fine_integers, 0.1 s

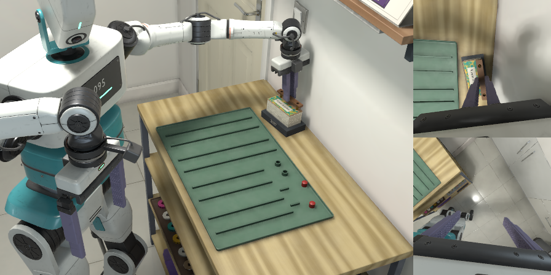R 372 -347 405, 0 0 -100, 0 -100 0, 128. L 455 665 111, 6 6 -100, 56 83 9, 17. Base. Camera 837 -898 1149, -32 72 -61, 91 41 0
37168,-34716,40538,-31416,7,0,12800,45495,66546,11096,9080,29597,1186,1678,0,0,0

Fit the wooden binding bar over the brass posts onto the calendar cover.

37166,-34721,40539,-31415,8,-2,12800,45486,66543,10167,9088,29601,1189,9,5,-3,-4
